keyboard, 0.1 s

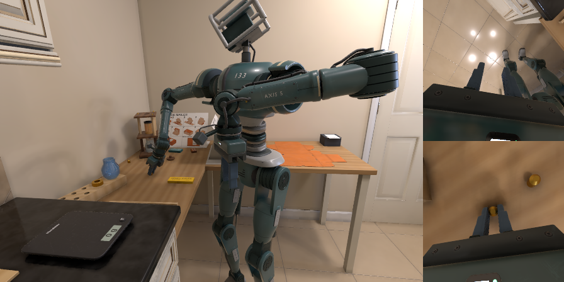R -376 519 1177, -44 88 18, 40 1 92, 18. L 40 265 534, 1 100 0, -30 0 96, 37. Base. Camera 536, -1 28 96, 100 3 0

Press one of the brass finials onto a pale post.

R> x18
